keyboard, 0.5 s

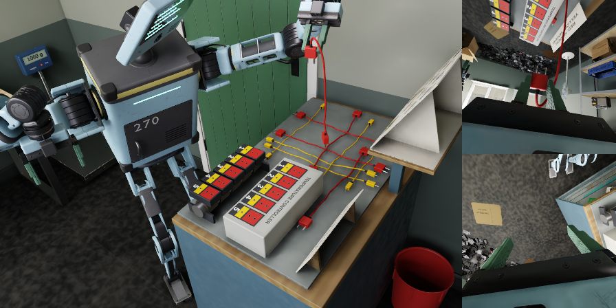R -536 626 822, 0 100 0, 85 0 52, 110. L 173 442 1029, -32 71 -63, 89 0 -45, 31. Base. Camera 936, -7 60 80, 99 11 0

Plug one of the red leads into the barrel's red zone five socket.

L> x13
